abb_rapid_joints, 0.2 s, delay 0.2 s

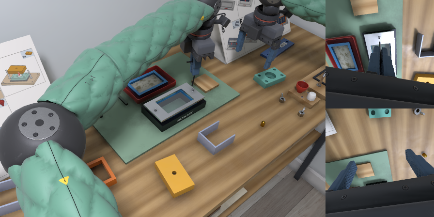R joints 109 70 -96 104 98 -99 -56, 718 -490 137, 0 0 -100, -100 -1 0, 100. L joints 103 -1 -91 74 -77 89 145, 772 -291 136, 0 -6 -100, -94 34 -2, 4. Torso joints 452. Base. Camera 302 246 667, 53 -48 -70, -63 -78 6
T_ROB_R: MoveAbsJ [108.6,69.6,-96.2,104.3,98.5,-98.8,-55.9], vmax, fine, tool0;
T_ROB_R: g_MoveTo 100.5;
T_ROB_L: MoveAbsJ [103.2,-0.7,-91.2,74.1,-76.5,88.7,145.2], vmax, fine, tool0;
T_ROB_L: g_MoveTo 3.6;
Set_torso [451.5];
Set_base [0.0,0.0,0.0];

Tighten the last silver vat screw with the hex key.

T_ROB_L: MoveAbsJ [103.7,-1.3,-91.8,73.1,-75.4,88.2,158.7], vmax, fine, tool0;
T_ROB_L: g_MoveTo 0.0;
